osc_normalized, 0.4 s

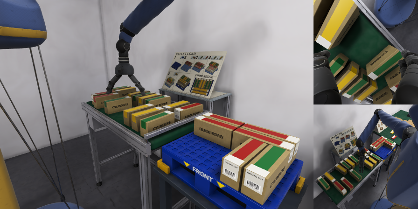R 485 -303 141, -1 2 -100, -21 98 3, 152, tips 0 -107 166, 15 106 168, -15 106 168. Base. Camera -344 -879 372, 87 39 -30, 41 -91 -2

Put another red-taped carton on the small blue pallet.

[0.316, 0.648, 0.003, -0.016, -0.006, 0.590, -1.00, 0.000, 0.000, 0.000, 0.000, 0.000, 0.000, 0.000, 0.000, 0.000, 0.000, 0.000, 0.000]
